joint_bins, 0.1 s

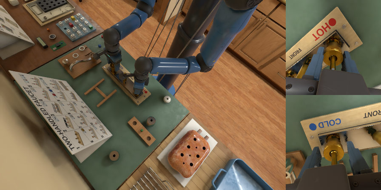R joints -31 -3 107 0 -104 -163, 371 -44 949, 0 0 -100, -24 97 0, 56. L joints -15 -18 122 0 -103 160, 316 152 954, 1 -1 -100, 56 83 0, 40. Torso joints 830. Base. Camera 555 446 1702, -30 -30 -91, -87 47 13

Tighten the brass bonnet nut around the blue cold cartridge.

128 128 128 128 128 128 77 128 128 128 128 128 128 79 128 128 128 128
